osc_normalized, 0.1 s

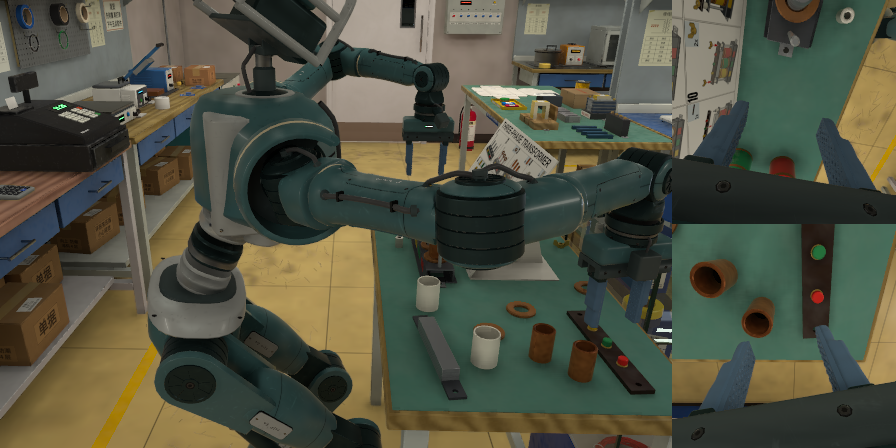R 472 -393 106, 0 0 -100, 100 -1 0, 56. L 410 199 152, 0 0 -100, -97 26 0, 62. Base. Camera -66 -990 525, 20 91 -37, 98 -22 0

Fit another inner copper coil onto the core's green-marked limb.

[0.000, 0.000, 0.000, 0.000, 0.000, 0.000, -0.02, 0.000, 0.000, 0.000, 0.000, 0.000, 0.000, -0.13, 0.011, 0.071, -0.023]
